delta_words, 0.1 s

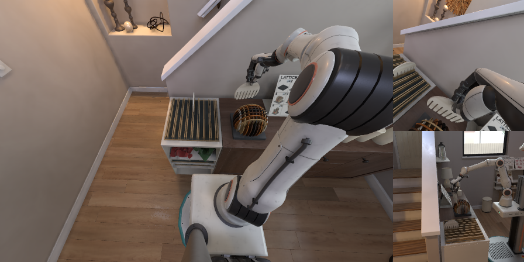R 317 479 654, -2 100 5, -14 -5 99, 0, tips 21 56 176, 33 77 178, 9 77 178, -14 61 79, -31 60 72. Base. Camera 811, 0 84 54, 100 0 0

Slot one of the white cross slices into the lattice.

R right 49 near 11 tipnear 1 cw 8 close 1t501513496i498493497m499493497r500500500l501500500 B500500500
